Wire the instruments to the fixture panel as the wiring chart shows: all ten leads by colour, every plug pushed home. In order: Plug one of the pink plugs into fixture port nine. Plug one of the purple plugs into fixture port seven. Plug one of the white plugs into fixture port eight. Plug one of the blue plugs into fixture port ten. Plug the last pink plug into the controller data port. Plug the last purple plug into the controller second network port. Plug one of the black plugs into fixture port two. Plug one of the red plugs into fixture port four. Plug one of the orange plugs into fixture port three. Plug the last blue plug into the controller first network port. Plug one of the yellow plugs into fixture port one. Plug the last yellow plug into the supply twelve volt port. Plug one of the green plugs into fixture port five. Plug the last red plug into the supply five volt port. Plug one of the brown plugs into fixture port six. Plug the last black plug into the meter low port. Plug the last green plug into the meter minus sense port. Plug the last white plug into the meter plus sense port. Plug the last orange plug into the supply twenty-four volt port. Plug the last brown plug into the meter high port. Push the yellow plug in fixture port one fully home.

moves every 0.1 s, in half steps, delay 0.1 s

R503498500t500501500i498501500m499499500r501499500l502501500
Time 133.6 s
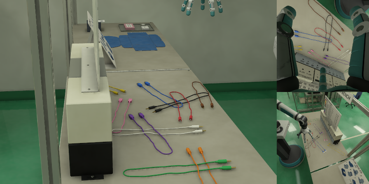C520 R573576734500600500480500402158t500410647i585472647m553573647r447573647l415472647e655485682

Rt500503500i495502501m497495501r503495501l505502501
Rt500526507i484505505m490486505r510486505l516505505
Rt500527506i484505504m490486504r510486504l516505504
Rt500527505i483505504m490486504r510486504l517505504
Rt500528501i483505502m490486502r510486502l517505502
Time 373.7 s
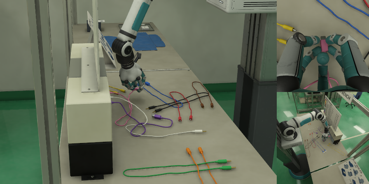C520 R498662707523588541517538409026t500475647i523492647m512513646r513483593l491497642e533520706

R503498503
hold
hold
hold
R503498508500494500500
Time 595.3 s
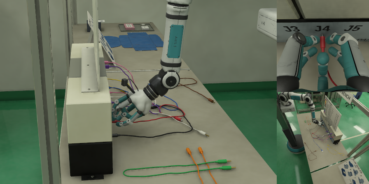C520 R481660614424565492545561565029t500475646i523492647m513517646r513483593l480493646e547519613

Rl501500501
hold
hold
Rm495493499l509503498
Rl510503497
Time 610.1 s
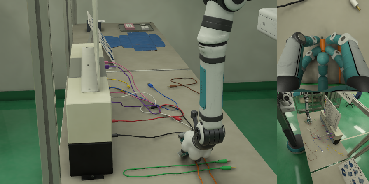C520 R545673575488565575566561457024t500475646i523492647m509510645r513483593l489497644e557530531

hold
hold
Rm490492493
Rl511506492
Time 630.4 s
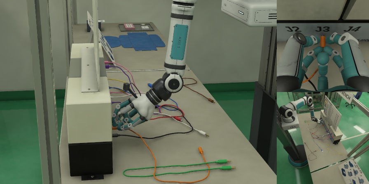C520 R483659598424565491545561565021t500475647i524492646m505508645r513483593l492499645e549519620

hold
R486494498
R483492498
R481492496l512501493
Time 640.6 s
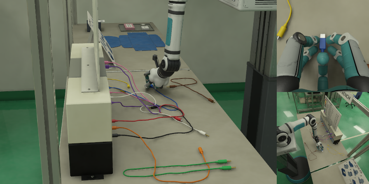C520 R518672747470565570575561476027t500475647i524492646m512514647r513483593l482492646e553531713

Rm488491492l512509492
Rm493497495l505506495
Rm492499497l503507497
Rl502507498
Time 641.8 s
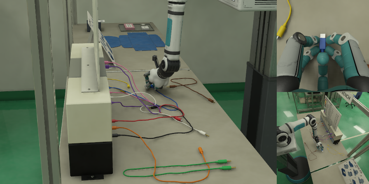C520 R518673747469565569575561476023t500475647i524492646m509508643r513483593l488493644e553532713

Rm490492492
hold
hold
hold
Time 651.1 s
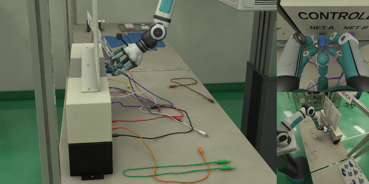C520 R474633681424564491545562565027t500475647i524492646m511516647r513483593l482494647e558500712

Rm493491495l511504495
Rm493491495l511504495
Rm493490494l511504494
Rm492490493l511504493
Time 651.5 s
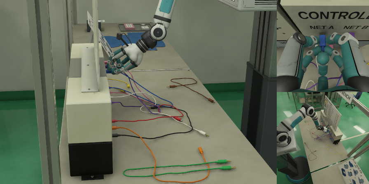C520 R474633681424564491545562565021t500475647i524492646m506507645r513483593l491497645e558500712

R500496503l511504493
hold
Rl511505493
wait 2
R494494500
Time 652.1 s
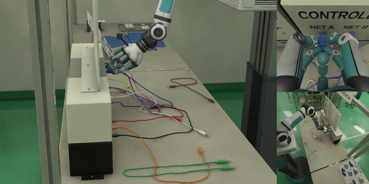C520 R474633681424564491545562565021t500475647i524492646m506507645r513483593l491496645e558500712

R489490500
R484488499
R482488499
hold
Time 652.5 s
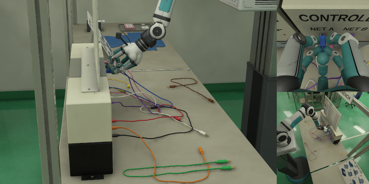C520 R473632681425565491545561565021t500475647i524492646m504509645r513483593l489499645e558500713

Rm494487492l513501492
Rm495487492
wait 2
R484492499
R480492498
R479492497
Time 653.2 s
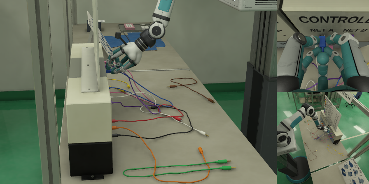C520 R472631681425565491545561565022t500475647i524492646m504510645r513483593l489499645e558500713

R482492499
R483490498
R484492499
R490494499
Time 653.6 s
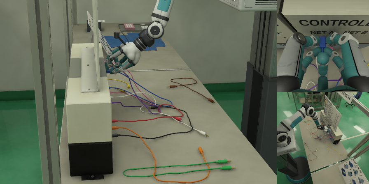C520 R472631681425565491546561565022t500475647i524492646m503511645r513483593l488500645e557500713

R494498500
hold
R494496500
hold
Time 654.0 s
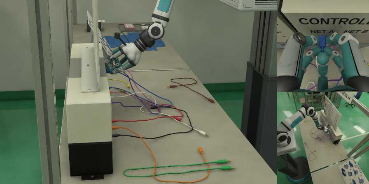C520 R472632681425565491545561565021t500475647i524492646m504509645r513483593l489498645e557500713

hold
Rm504506500l493498500
hold
Rm504506500
R499496501m505505500l494497500
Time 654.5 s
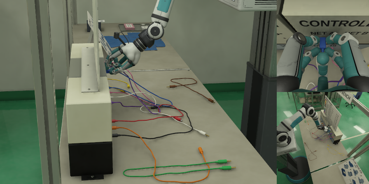C520 R471631681424564491545562565025t500475647i524492646m507514644r513483593l483496645e557500713

Rm505505499l493497499
Rm505504501l497498501
Rm502501502l500499502
Rm500499502l502500502
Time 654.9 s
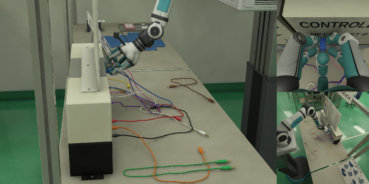C520 R471631681424564491545562565030t500475647i524492646m513519645r513483593l479494645e557500713

hold
Rm500498501
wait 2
R506492503
R512486505
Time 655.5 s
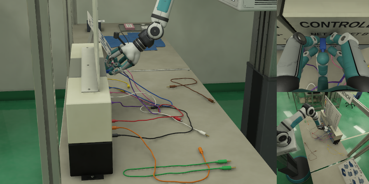C520 R471631681424564491545562565028t500475647i524492646m512516647r513483593l480494646e557500713

R523476505
R533468506499502499500
R540462510496508499500
R546460515493514499500
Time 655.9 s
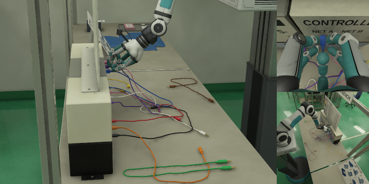C520 R476626681424565491546562564028t500475647i524492646m512516647r513483593l480494646e561492713

R543462518489526500500
R538466521485538502500
R531472526482546502500
R525474529479552502500
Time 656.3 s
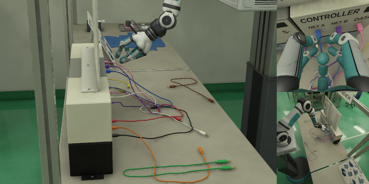C520 R485618686423564502557568545028t500475647i524492646m512516647r513483593l480494646e567485711

R522474529477556504500
R521474528478556506500
R521476528478556506500
R518478528479556505500
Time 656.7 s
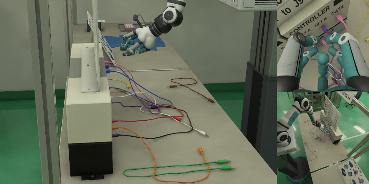C520 R489614691425563519566574512028t500475647i524492646m512516647r513483593l481494646e570483709

R515478528479554505500
R515480528478554506500
R515482528479556508500
R514484526480556506500
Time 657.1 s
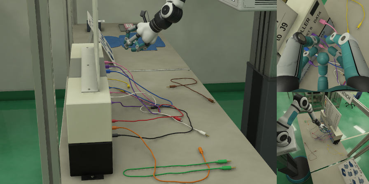C520 R493609698436566540558575468028t500475647i524492646m512516647r513483593l481494646e572480709

R511486526479554505500
R510486528478554506500
R507488528479556508500
R505492527480556506500
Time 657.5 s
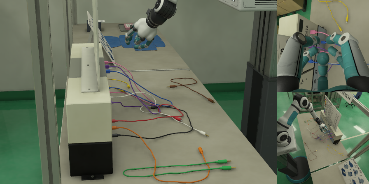C520 R495607703450570551538571440028t500475647i524492646m512516647r513483593l481494646e571480711

R504496528482556505500
R501498528480554506500
R498500528480554506500
R498502528480556506500
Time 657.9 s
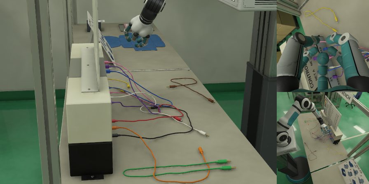C520 R496607710472577557500560420028t500475647i524492646m512516647r513483593l481494646e566481715

R495504528480556504500
R493508529480554504500
R491510530480554504500
R490512529480556504500
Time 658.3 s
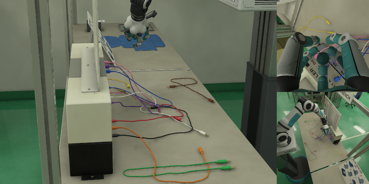C520 R495608714490584554468549419028t500475647i524492646m512516647r513483593l481494646e562483719

R487514529480556504500
R487518529480556504500
R484520529479554502500
R483522530480554501500
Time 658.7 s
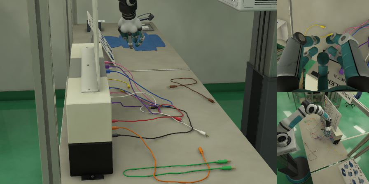C520 R492612720508591541435536433028t500475647i524492646m512516647r513483593l481494646e556487726

R481524532479554499500
R480528530477554501500
R479528532477556501500
R479530532477554498500
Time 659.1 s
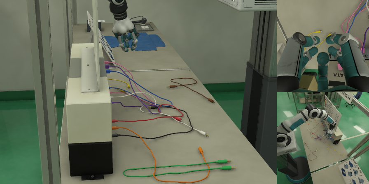C520 R488619726522596517411527464028t500475647i524492646m512516647r513483593l481494646e548494739

R477532531476554497500
R477534531474552498500
R478538529477548498500
R481546526480542498500
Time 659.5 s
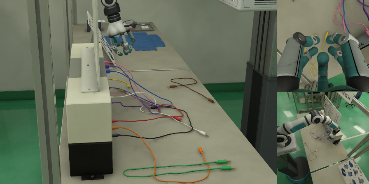C520 R482626731526596490403526498028t500475647i524492646m512516647r513483593l481494646e543502750

R487558520484530499500
R492568514489520500500
R499576507494510500500
R502582504499504501500
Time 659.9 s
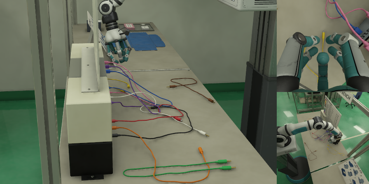C520 R479638734524594476405528514028t500475647i524492646m512516647r513483593l481494646e541511754

R503576500
R504564501
R503544503
R501528501
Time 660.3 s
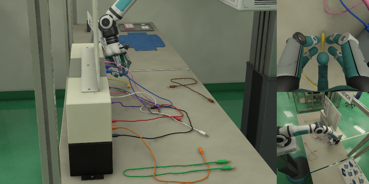C520 R479656734524594475405528516028t500475647i524492646m512516647r513483593l481494646e539528755

R501512501
hold
hold
hold
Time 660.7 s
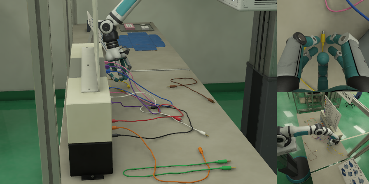C520 R479659734524594475405528516028t500475647i524492646m512516647r513483593l481494646e539530755

hold
R504504498
R507514495
R511526491
R512534490
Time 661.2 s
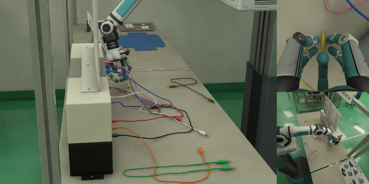C520 R480660734523594475405528516028t500475647i524492646m512516647r513483593l481494646e540531754

R512540490
R510540493
R507532495
R504524498
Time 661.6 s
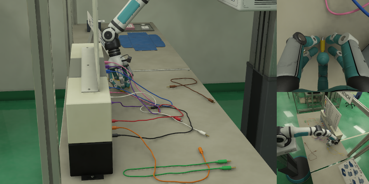C520 R482670731524594475405528516028t500475647i524492646m512516647r513483593l481494646e541541753

R503514500
R503508503
R504508501m499503501l500501501
Rm498505502l499502502
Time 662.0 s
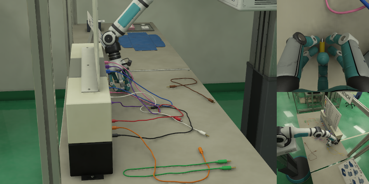C520 R482672731523594475405527516028t500475647i524492646m513514646r513483593l482492646e541543753

Rm497507502l499504502
Rm496509502l498505502
Rm490498500l506506500
Rm491494497l514506492
Rl513507492
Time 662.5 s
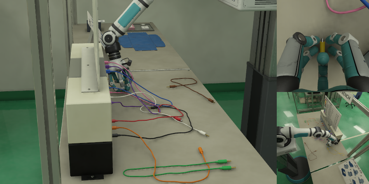C520 R482672731523594475405528516027t500475647i524492646m512515647r513483593l482493647e541543753

Rl509504493
Rm496499499
Rl506503496
Rm496499499l506504496
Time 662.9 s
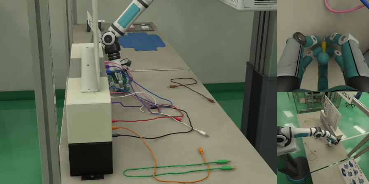C520 R481672731523594475405527516024t500475647i524492646m509511645r513483593l492498642e541543753

Rm496499499
Rl507504495
Rm496500500
Rl507504495
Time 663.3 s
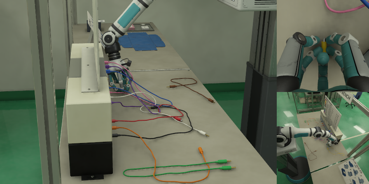C520 R481672731523594475405527516024t500475647i524492646m509511645r513483593l492498641e541543753

hold
hold
Rm494496499l509503496
Rm490489491l513504490
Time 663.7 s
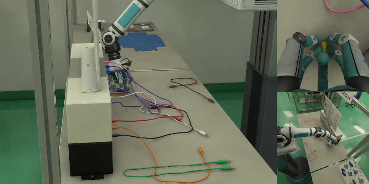C520 R481672731523594475405527516025t500475647i524492646m510512646r513483593l492498641e541543753

hold
Rm490490491
Rm490494494
hold
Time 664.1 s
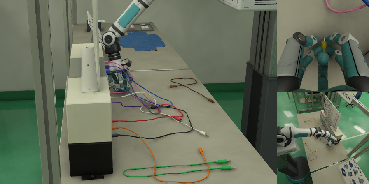C520 R481673731523594475405527516024t500475647i524492646m510509644r513483593l493497641e541543753

hold
hold
hold
R507496501
R507492501
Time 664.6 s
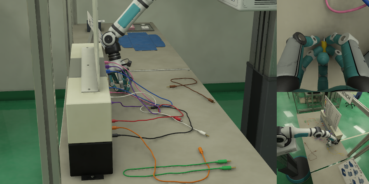C520 R482672731523594475405528516024t500475647i524492646m510509644r513483593l493497641e541543753

R503484500
R501476501
R501470501
R504472501
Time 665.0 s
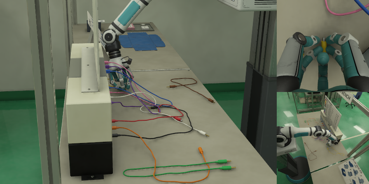C520 R482669731523594475405528516024t500475647i524492646m510509644r513483593l493497641e540540753

R501474501
R501478501
hold
R501494501
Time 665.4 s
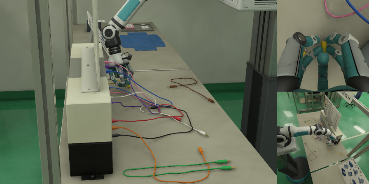C520 R482664731523594475405528516024t500475647i524492646m510509644r513483593l493497641e540534753

hold
hold
R507490507
R513480515500502500500
R522466526
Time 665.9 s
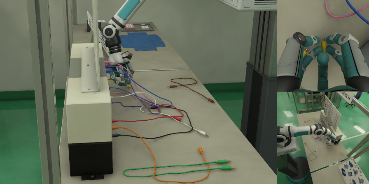C520 R483662732523594475405528516024t500475647i524492646m510509644r513483593l493497641e540530753

R531456534500502500500
R538444541500504500500
R547440546499504499500
R554446550499504499500
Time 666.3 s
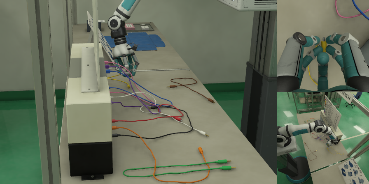C520 R489653739522594474406527518024t500475647i524492646m510509644r513483593l493497641e540517757

R561458549500504500500
R570468546501506499500
R577476544501508499500
R579482544500508500500
